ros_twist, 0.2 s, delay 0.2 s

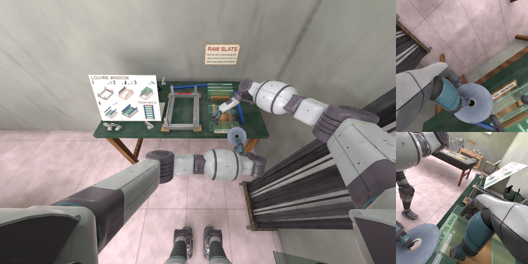R 684 -173 49, -20 0 -98, -11 99 2, 90, tips 24 1 153, 33 111 155, 10 110 152. L 564 -264 -9, 100 -6 -7, 6 -2 100, 1, tips 30 -43 153, 33 -66 154, 9 -63 154. Base. Head 0 54. Camera 110 3 727, 59 0 -81, 0 -100 0

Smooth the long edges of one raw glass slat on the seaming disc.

right_twist: {linear: {x: 0.000, y: 0.000, z: 0.000}, angular: {x: 0.00, y: 0.00, z: 0.00}}
right_gripper: {position: 0.086}
right_thumb: {thumb_x: 0.000, thumb_y: 0.000, thumb_z: 0.000}
right_index: {index_x: 0.000, index_y: 0.000, index_z: 0.000}
right_middle: {middle_x: 0.000, middle_y: 0.000, middle_z: 0.000}
left_twist: {linear: {x: -0.044, y: 0.220, z: -0.015}, angular: {x: -0.05, y: -0.07, z: -0.04}}
left_gripper: {position: 0.000}
left_thumb: {thumb_x: 0.000, thumb_y: 0.000, thumb_z: 0.000}
left_index: {index_x: 0.000, index_y: 0.000, index_z: 0.000}
left_middle: {middle_x: 0.000, middle_y: 0.000, middle_z: 0.000}
cmd_vel: {linear: {x: 0.000, y: 0.000}, angular: {z: 0.00}}
head: {pan: 0.00, tilt: 0.00}
